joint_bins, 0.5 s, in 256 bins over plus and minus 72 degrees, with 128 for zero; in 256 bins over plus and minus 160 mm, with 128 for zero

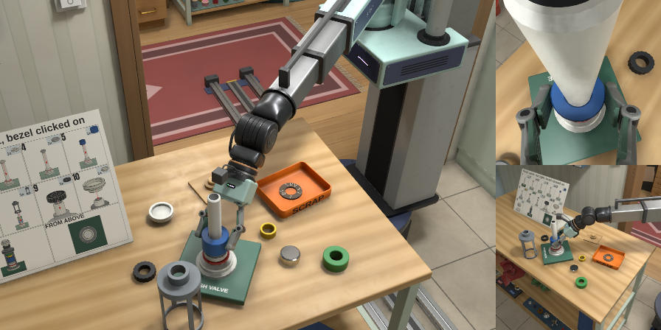R joints -38 85 127 127 0 -37 0, 746 540 97, 59 45 -67, 61 -79 0, 59. Torso joints 625. Camera 1029 1316 1021, -31 -68 -66, -91 41 1

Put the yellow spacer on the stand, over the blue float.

128 128 122 122 128 128 128 197 128
